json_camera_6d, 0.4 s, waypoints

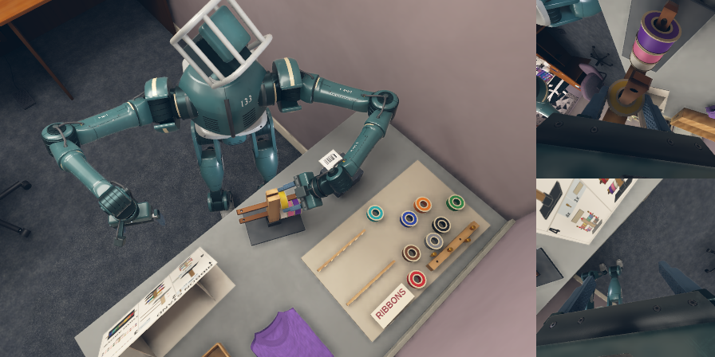R -384 143 1095, 1 41 91, -98 17 -6, 110. L 53 69 1161, -73 31 60, 28 95 -15, 58. Base. Camera 1274, -1 -41 -91
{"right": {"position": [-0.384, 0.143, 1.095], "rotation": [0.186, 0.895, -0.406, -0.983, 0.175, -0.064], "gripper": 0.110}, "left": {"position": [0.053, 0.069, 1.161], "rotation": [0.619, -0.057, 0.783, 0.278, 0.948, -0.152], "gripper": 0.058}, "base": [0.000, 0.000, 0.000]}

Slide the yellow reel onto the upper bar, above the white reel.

{"right": {"position": [-0.384, 0.143, 1.095], "rotation": [0.185, 0.895, -0.407, -0.983, 0.174, -0.064], "gripper": 0.110}, "left": {"position": [0.053, 0.069, 1.160], "rotation": [0.624, -0.055, 0.779, 0.281, 0.947, -0.158], "gripper": 0.069}, "base": [0.000, 0.000, 0.000]}
